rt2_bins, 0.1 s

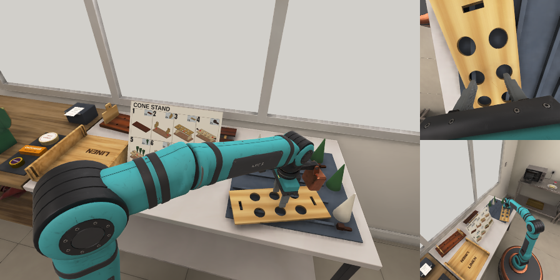R 528 -445 63, 0 0 -100, 95 32 0, 56. Camera -16 -319 700, 77 18 -61, 24 -97 1

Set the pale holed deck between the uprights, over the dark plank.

0 128 128 123 128 128 128 125
